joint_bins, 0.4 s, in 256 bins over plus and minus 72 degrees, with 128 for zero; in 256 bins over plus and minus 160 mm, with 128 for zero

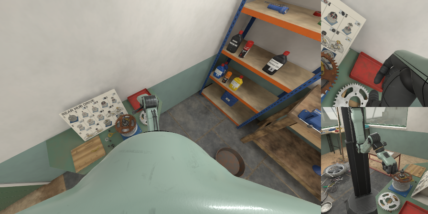R joints -5 3 122 10 -89 -14, 547 99 251, 0 0 -100, 93 38 0, 7, tips 22 38 129, 24 75 131, 8 52 90, -14 48 80. Torso joints 807. Base. Head -3 58. Camera 99 -4 973, 53 -3 -85, -5 -100 0

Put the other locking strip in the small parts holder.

128 128 128 128 128 128 16 128 128 128 128 128 128 128 128 128 128 128 128 128 128 128 145 128 128
